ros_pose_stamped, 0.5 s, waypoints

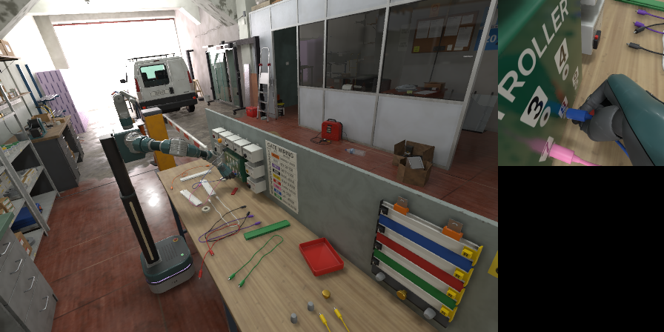R 604 -374 944, 55 16 -82, 0 -98 -20, 0, tips 5 48 121, 18 46 123, 7 45 61, -10 43 56, -22 42 51. Base. Camera 1 -1808 1763, 41 80 -44, 86 -50 -11
pose: {position: {x: 0.6037, y: -0.3736, z: 0.9441}, orientation: {x: -0.953, y: 0.030, z: -0.286, w: 0.095}}
gripper: {position: 0.0000}
thumb: {thumb_x: 0.0052, thumb_y: 0.0482, thumb_z: 0.1212}
index: {index_x: 0.0175, index_y: 0.0462, index_z: 0.1235}
middle: {middle_x: 0.0066, middle_y: 0.0450, middle_z: 0.0608}
ring: {ring_x: -0.0102, ring_y: 0.0432, ring_z: 0.0560}
little: {little_x: -0.0217, little_y: 0.0416, little_z: 0.0512}
base: {forward: 0.0000, left: 0.0000, turn_left: 0.000}

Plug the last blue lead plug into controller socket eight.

pose: {position: {x: 0.6224, y: -0.3715, z: 0.9497}, orientation: {x: -0.952, y: 0.027, z: -0.288, w: 0.097}}
thumb: {thumb_x: 0.0163, thumb_y: 0.0592, thumb_z: 0.1177}
index: {index_x: 0.0200, index_y: 0.0344, index_z: 0.1181}
middle: {middle_x: 0.0066, middle_y: 0.0445, middle_z: 0.0630}
ring: {ring_x: -0.0102, ring_y: 0.0429, ring_z: 0.0558}
little: {little_x: -0.0213, little_y: 0.0416, little_z: 0.0512}
